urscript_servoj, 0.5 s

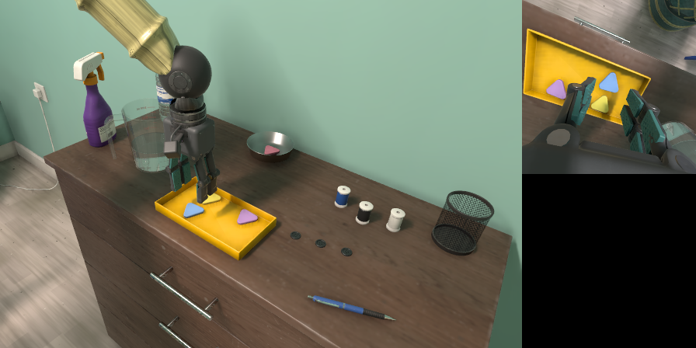R joints 117 -13 -34 96 -122 44 121, 770 -386 70, 1 0 -100, -8 100 0, 54. Torso joints 734. Camera 351 -827 520, 68 46 -57, 58 -81 5
servoj([2.0492, -0.2307, -0.5928, 1.6687, -2.1295, 0.7622, 2.1071])
rq_move(132)
set_torso([0.734])

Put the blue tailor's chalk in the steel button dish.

servoj([2.0361, -0.2231, -0.5836, 1.6850, -2.1244, 0.7477, 2.0822])
